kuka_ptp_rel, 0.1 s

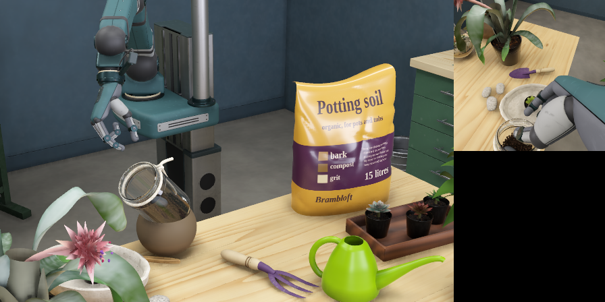R joints -58 36 65 50 69, 399 614 1224, -37 47 -80, 92 6 -39, 13, tips 15 27 124, 16 66 125, 6 44 74. Torso joints 726. Camera 1002 1984 1826, -50 -78 -39, -84 54 0

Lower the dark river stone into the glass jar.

PTP_REL {A1 -0.05, A2 -0.56, A3 0.90, A4 -0.94, A5 -0.08}
GRIP(12.6)
